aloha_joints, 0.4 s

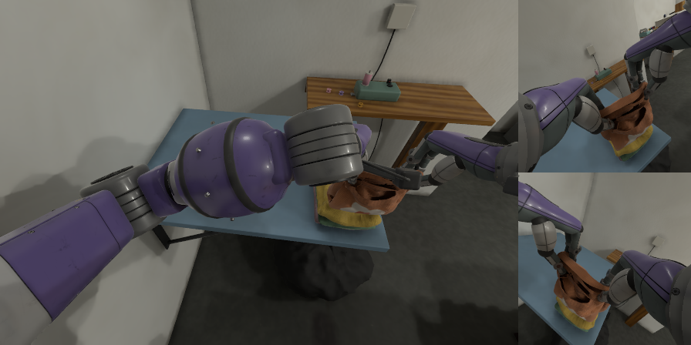R joints 76 82 -59 131 59 -42 47, 460 -216 232, 16 28 -95, 95 23 22, 2, tips 12 34 125, 22 51 126, 4 52 127, -13 47 122. L joints 78 12 -65 119 20 -90 69, 458 -122 233, 16 -27 -95, -94 25 -23, 2, tips 17 -33 125, 17 -50 125, 5 -49 126, -12 -47 122. Torso joints 460. Base. Head 8 48. Camera 151 11 545, 66 9 -74, 14 -99 0
[1.368, 0.209, -1.132, 2.071, 0.352, -1.572, 1.197, 0.02, 0.017, -0.033, 0.125, 0.017, -0.050, 0.125, 0.005, -0.049, 0.126, -0.012, -0.047, 0.122, 1.318, 1.438, -1.023, 2.282, 1.037, -0.726, 0.826, 0.02, 0.012, 0.034, 0.125, 0.022, 0.051, 0.126, 0.004, 0.052, 0.127, -0.013, 0.047, 0.122, 0.460, 0.000, 0.000, 0.000, 0.139, 0.836]

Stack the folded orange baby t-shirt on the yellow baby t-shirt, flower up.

[1.360, 0.199, -1.097, 2.026, 0.451, -1.589, 1.181, 0.00, 0.018, -0.058, 0.116, 0.020, -0.035, 0.119, 0.005, -0.042, 0.122, -0.012, -0.047, 0.122, 1.336, 1.392, -1.025, 2.245, 1.133, -0.815, 0.775, 0.00, 0.017, 0.060, 0.116, 0.020, 0.035, 0.120, 0.004, 0.042, 0.122, -0.013, 0.047, 0.122, 0.460, 0.000, 0.000, 0.000, 0.139, 0.836]
